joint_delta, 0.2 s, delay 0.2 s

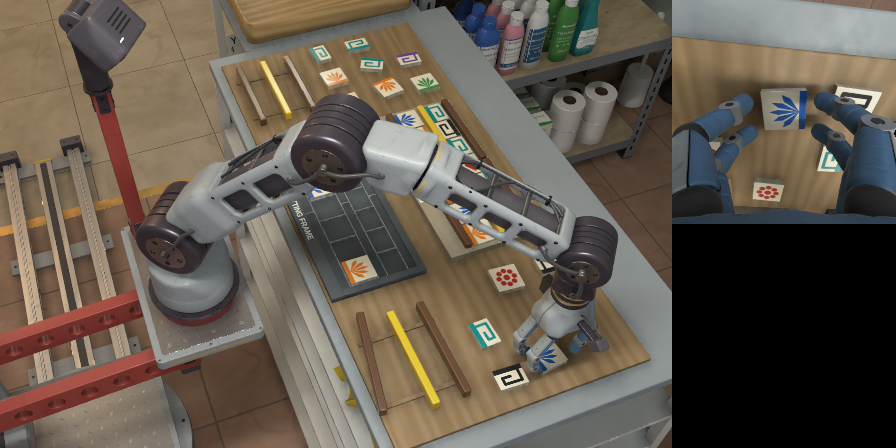R joints 41 38 71 0 71 132, 816 -437 39, 0 0 -100, -99 -12 0, 59, tips 18 -38 147, 18 38 146, -18 38 147, -18 -37 146. Torso joints 245. Base. Camera 245 -946 1165, 23 60 -77, 93 -36 0

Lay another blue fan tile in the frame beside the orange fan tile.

R500503516501479497490t500505500i500495500m500495500r500505500 B500500500
